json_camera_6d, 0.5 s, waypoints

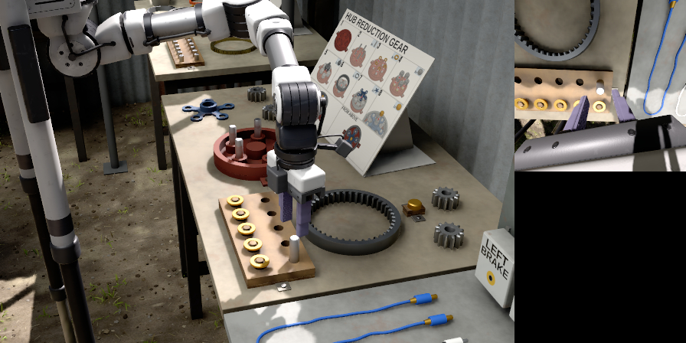R 64 87 1087, 1 87 50, 49 43 -76, 42. Base. Camera 726, -1 -87 -50
{"arm": {"position": [0.064, 0.087, 1.087], "rotation": [0.872, -0.253, 0.418, 0.489, 0.429, -0.760], "gripper": 0.042}, "base": [0.000, 0.000, 0.000]}

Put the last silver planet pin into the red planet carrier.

{"arm": {"position": [0.067, 0.126, 1.111], "rotation": [0.877, -0.254, 0.409, 0.481, 0.425, -0.767], "gripper": 0.042}, "base": [0.000, 0.000, 0.000]}
